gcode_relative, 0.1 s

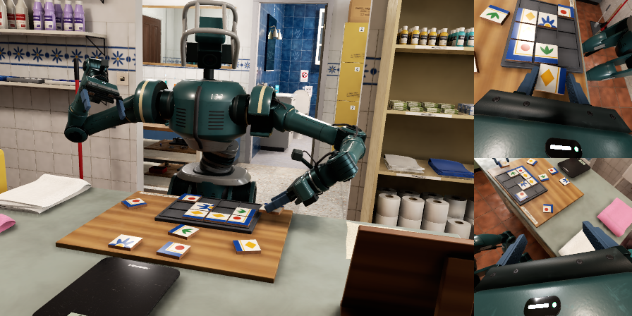R 302 -255 251, 57 54 -62, 80 -52 29, 110. L 439 320 59, -10 -79 -60, -99 13 -1, 54. Base. Camera 1425 441 413, -95 -22 -23, -23 97 5

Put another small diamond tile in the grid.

T2 G91 G1 X-5.1 Y-19.4 Z3.5 A0.3 B-0.7 C0.9 S47.8
